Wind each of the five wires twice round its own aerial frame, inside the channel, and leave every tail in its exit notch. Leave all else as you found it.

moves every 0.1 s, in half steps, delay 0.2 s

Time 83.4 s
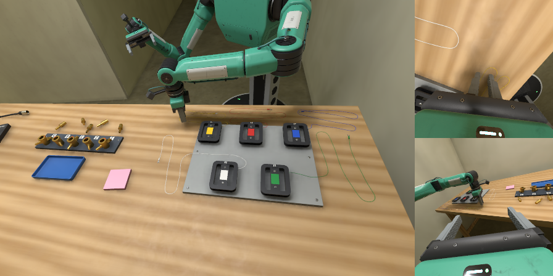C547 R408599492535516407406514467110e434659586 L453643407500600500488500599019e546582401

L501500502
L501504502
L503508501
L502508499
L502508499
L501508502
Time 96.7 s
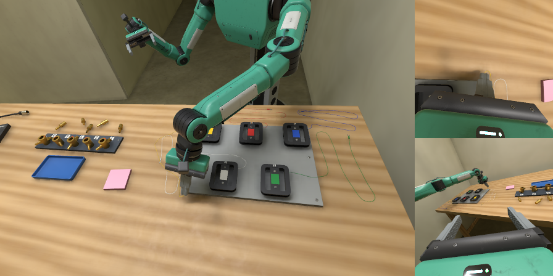C547 R408599492535516407406514467110e433659587 L465637319477591466404485524000e544583402

L544488494509488496500
L533480495507492496500
L523482494503494498500
L523490494502494499500
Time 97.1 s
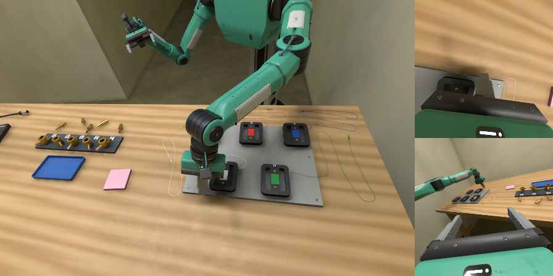C547 R408599492535516407406514467110e434659587 L476636319484595474402486512000e550582400

L539496498507490496500
L559498502514484493500
L565496507518482491500
L565494512518482491500
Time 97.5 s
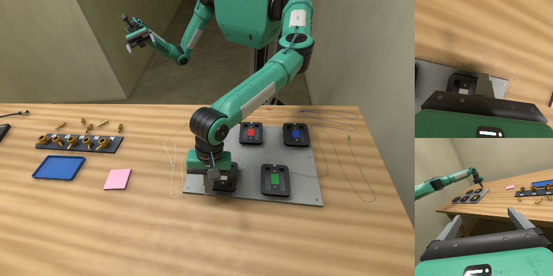C547 R408599492535516407406514467110e434659587 L482635319487597479401488506000e552580399

R502498499 L562496514518482491500
L559496516518484491500
L552496516516486492500
L541498514512488492500
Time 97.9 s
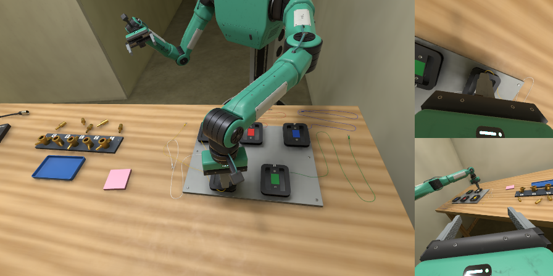C547 R408598492535516407406514467110e433659587 L494635323496600493400495492000e557580398

L526498507
hold
L511496498
hold
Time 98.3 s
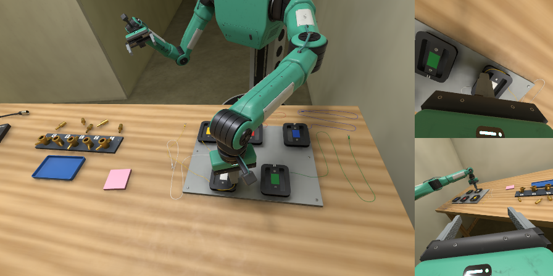C547 R408598492535516407406514467110e433659587 L499636326499600500401499485000e560580397

hold
hold
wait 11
L543498517499486498500
L576500538499472498500
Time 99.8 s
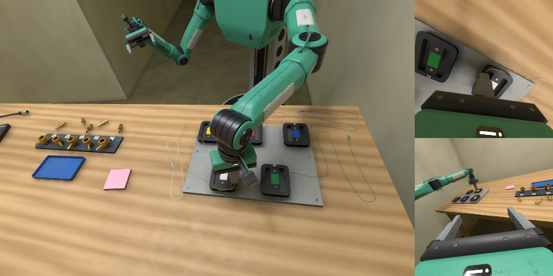C547 R408599492535516407406514467110e433659587 L499636326500600500401500485000e560580397

L588498557498470501500
R504498502 L581496564500470500500
L572506572502470499500
L564516578501470497500
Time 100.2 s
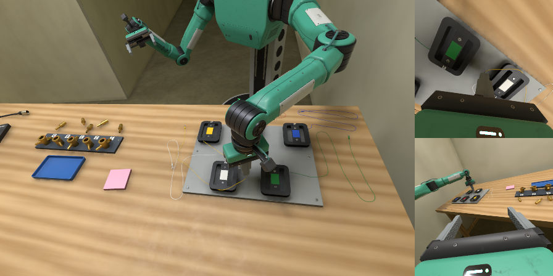C547 R408598492535516407406513467110e433659587 L510636334499600500405499470000e581580395

L551512569499474498500
L538502557500478500500
L528488539502486499500
R501498502 L521480524501492497500
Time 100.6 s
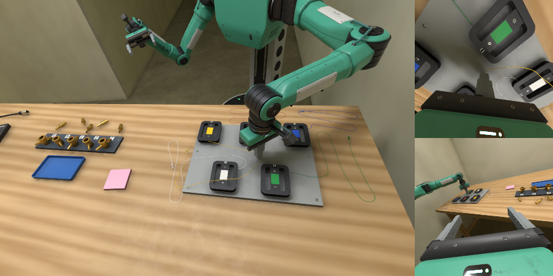C547 R408599492535516407406514467110e434659587 L521638350499600500413499451000e602581397

L516482513501494497500
L516490513501494497500
L521494539501484497500
L525496570499472496500
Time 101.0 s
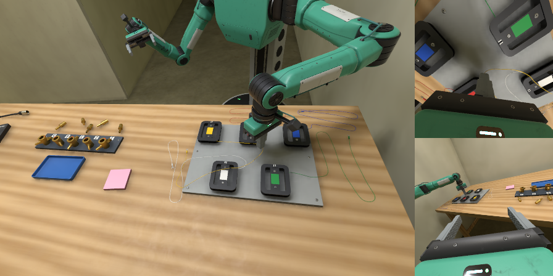C547 R408599492535516407406514467110e433659587 L523636357498600500417499444000e608581398

L522496587499466496500
L513498588501466497500e523494506
L502500585501464497500
L490500586501464497500
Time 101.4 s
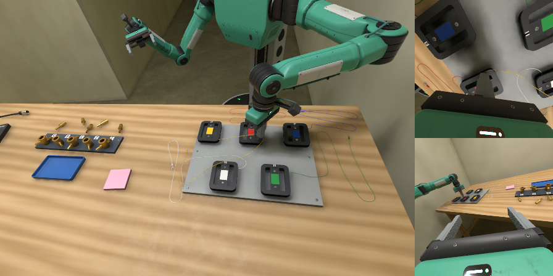C547 R408599492535516407406514467110e433659587 L525635370499600500428499430000e614581400

L481498583501464497500
L471500579501464497500
L463510575503466498500
L456518570503466498500
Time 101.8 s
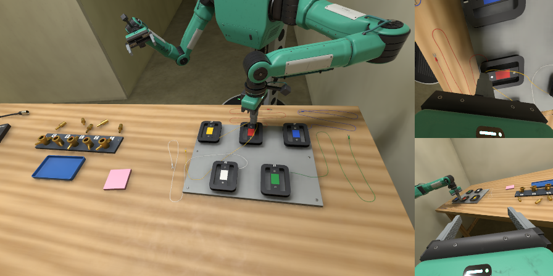C547 R408599492535516407406514467110e433659587 L521636387499600499450498414000e614580400

L447514562502464496500e436500483
L441504556502464499500
R502498503 L436498548502466499500
L435498539503466498500
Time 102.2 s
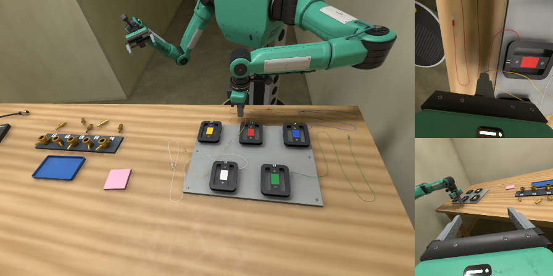C547 R408599492535516407406514467110e433659587 L510639400499600499475499403000e603581397

R501498502 L442500529502466499500
L453500519502466499500
L462500511502466499500
L464498507503464501500
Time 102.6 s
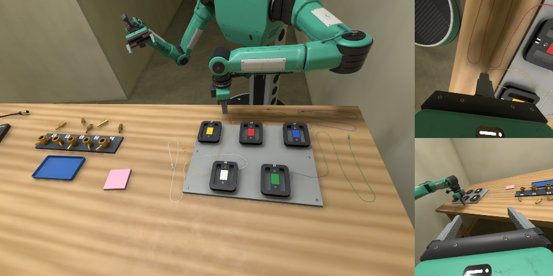C547 R408599491534516407406514467110e434659587 L495639407500600499502499400000e587582395

L462496501501464502500
L463496498501466502500
L469496497501472502500
L476496497501478502500
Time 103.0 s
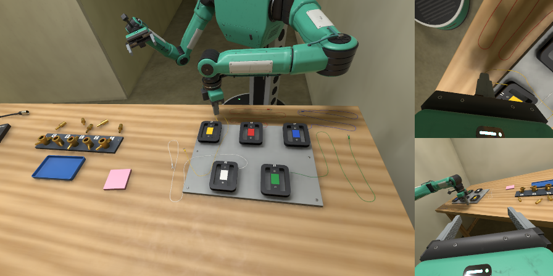C547 R408599492534516407406513467110e434659587 L487640407500600499529499404000e578582395

L487496502500486500500
hold
hold
hold
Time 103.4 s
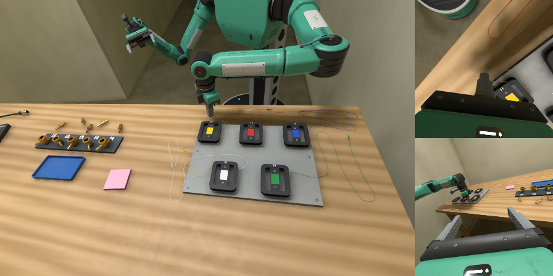C547 R408599491534516407406514467110e433659587 L482640405500600499545499411000e574583395

L489496502501488502500
L483496499501474502500e484494501
L487496502501468502500
L493494507501466502500
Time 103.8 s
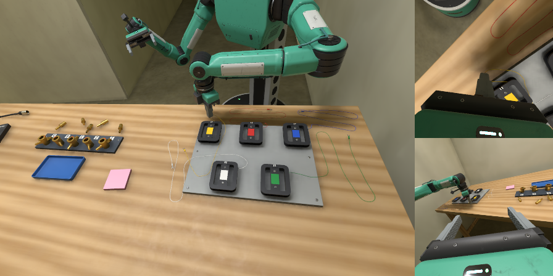C547 R408598492534516407406513467110e433659587 L481640404501600499552499414000e573583395

R501498504 L497496509501466502500
L497496507501466502500
L497496507501466502500
L499496506501464502500
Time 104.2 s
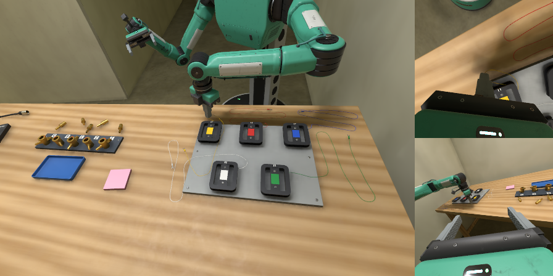C547 R408598492534516407406513467110e433659587 L480640404501600499572499431000e571582395

L499498506501464502500
L499498506501466502500
L499498506501466502500
L501500504501464502500
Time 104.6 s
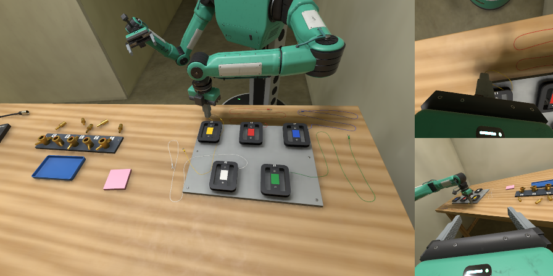C547 R408599492535516407406514467110e433659587 L479640404500600500588500453000e571582395

L501500504500464500500
L499500503500466500500
L499502503500466500500
L499502503500464500500
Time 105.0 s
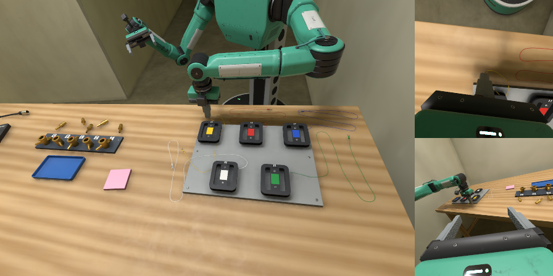C547 R408599492535516407406514467110e433659587 L479640404500600500598500478000e571583395

L501502502501464502500
L501502502501466502500
L501502502500466500500e496498501
L501504502500464500500
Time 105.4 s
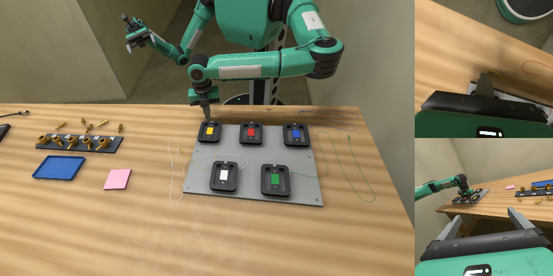C547 R408599492535516407406514467110e433659587 L479641404500600500600500505000e571584395

L500502500500464500500
L500502500500466500500
L500500500500466500500
L501500502500466500500
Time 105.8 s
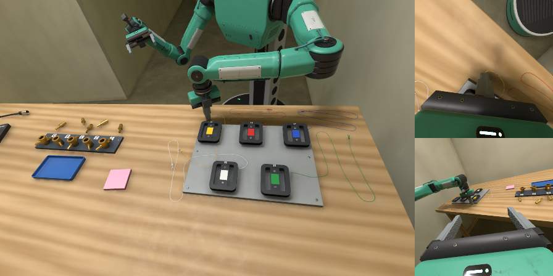C547 R408599492535516407406514467110e434659587 L479642404500600500595500531000e571584395

L501500502498472501500
L501500502498478501500
L501498502500488500500
hold
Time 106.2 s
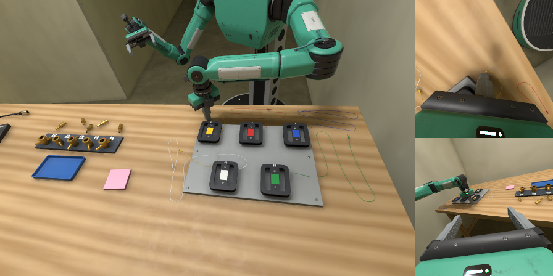C547 R408599492535516407406514467110e434659587 L479643404500600499585500552000e571585395

hold
hold
L501504504
L501508504
L499508503
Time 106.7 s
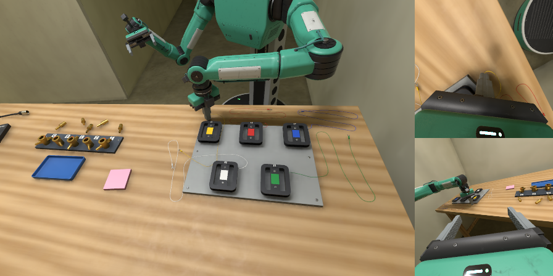C547 R408599492535516407406514467110e434659587 L479643404500600500583500555000e571585395

L501508502501500502500
L501512502
L501514502501500502509
hold
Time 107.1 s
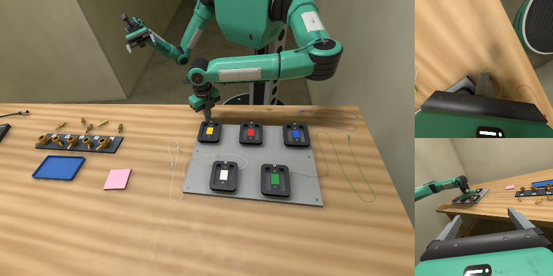C547 R408599492535516407406514467110e434659587 L479645404500600500583500555000e571585395

hold
L493506507500498500500
L483506511
L468506517500496500500
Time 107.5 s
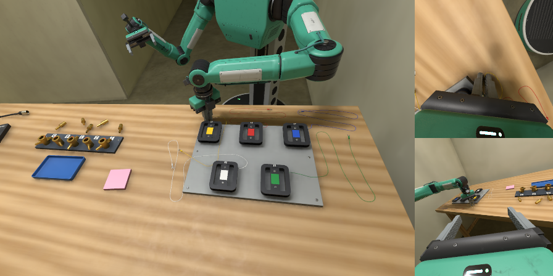C547 R408599492534516407406513467110e434659587 L479646404500600500583501555007e571586395

L456506520500494500500
L453506519501494502500
L502498499500500500500
L502498499
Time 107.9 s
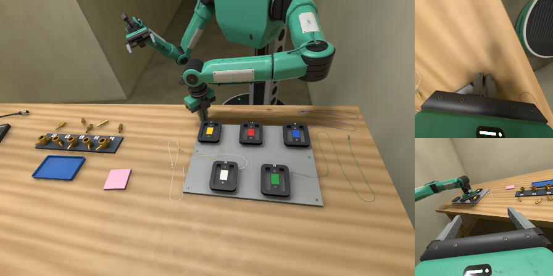C547 R408599492534516407406514467110e434659587 L474646406501600500582500557008e565586396

hold
L501498502
hold
hold
L501500502
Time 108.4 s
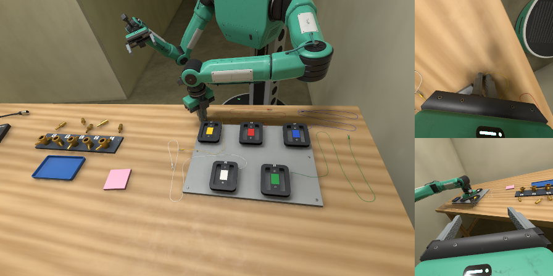C547 R408599492535516407406514467110e434659587 L473646406501600500582500557008e565586396

L501504502499500503500
L495504503
L487506506500498500500
L472506512500496500500
L459506518500494500500
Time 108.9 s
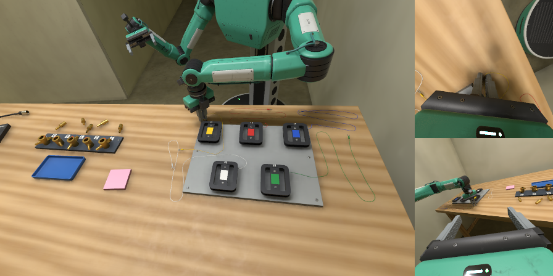C547 R408598492535516407406513467110e434659587 L473646406500600499582501558008e565586396

L455506518500494500500
L455506516499494503500
L456506517501494502500
L456506517500492500500
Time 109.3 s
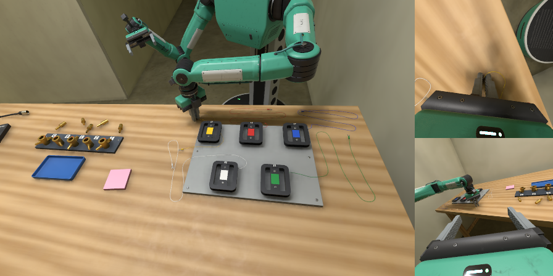C547 R408598492534516407406513467110e434659587 L465646409500600500579500561008e557587398

L455506518
L457506519501494502500
L455506518501492502500
L455506518500494500500
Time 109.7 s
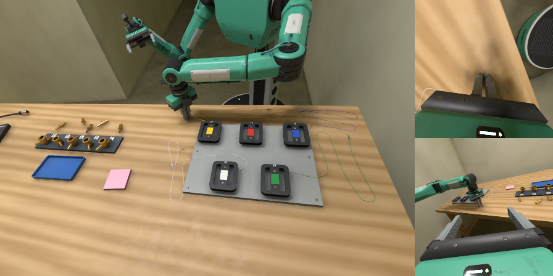C547 R408598492534516407406513467110e434659587 L455646412501600499576500564008e548587401

L455506518498494501500
L455504518499494503500
L464506514501496502500
L476504514501498502518
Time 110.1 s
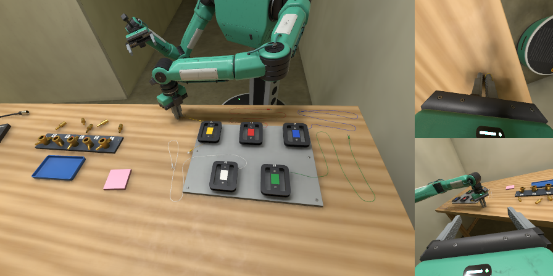C547 R408599492534516407406514467110e434659587 L446646415501600499573500569008e538587405

L484504516
L494502513
L501502516
L504500517
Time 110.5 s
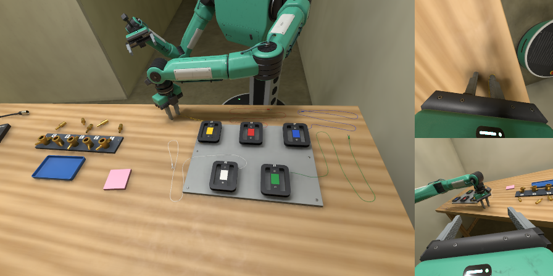C547 R408598492535516407406513467110e434659587 L442646416501600499572500570026e533587407

L507500510501498502500
L505500504501498502497
R503498501 L509498496
L518492488
